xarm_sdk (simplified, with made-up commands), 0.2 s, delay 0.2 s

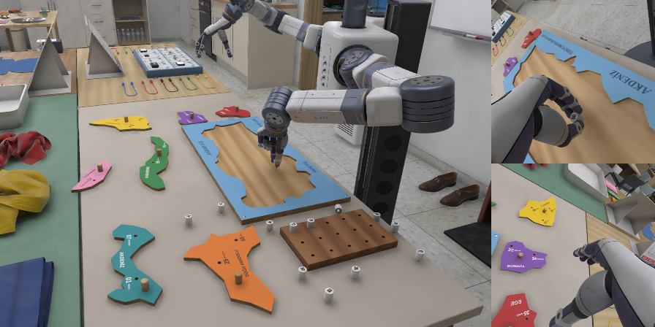R 500 -241 229, 0 0 -100, 100 0 0, 96, tips 15 -12 123, 21 106 124, 4 106 125, -13 107 122, -28 104 102. L 300 293 46, 0 0 -100, -3 100 0, 8, tips 16 -36 123, 23 -59 125, 7 -60 125, -10 -40 61, -21 -40 56. Base. Camera 410 1294 549, -2 -89 -46, -100 2 1
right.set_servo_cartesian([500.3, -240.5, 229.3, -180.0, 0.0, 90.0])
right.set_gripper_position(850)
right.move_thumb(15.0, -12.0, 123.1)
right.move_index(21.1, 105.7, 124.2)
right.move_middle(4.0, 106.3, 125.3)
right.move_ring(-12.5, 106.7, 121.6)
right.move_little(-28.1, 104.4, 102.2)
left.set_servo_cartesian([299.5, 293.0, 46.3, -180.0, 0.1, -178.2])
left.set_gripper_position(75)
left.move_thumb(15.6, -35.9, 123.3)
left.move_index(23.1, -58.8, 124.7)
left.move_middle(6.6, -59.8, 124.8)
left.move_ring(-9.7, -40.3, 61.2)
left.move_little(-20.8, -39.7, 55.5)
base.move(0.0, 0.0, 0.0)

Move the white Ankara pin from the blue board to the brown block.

right.set_servo_cartesian([500.0, -240.7, 229.5, -180.0, 0.0, 90.0])
left.set_servo_cartesian([274.1, 358.0, 77.2, -180.0, 0.3, -178.2])
left.set_gripper_position(0)
left.move_thumb(16.1, -45.2, 120.2)
left.move_index(22.4, -54.7, 123.3)
left.move_middle(6.2, -55.7, 123.0)
left.move_ring(-9.7, -40.7, 57.6)
left.move_little(-21.0, -40.2, 52.5)
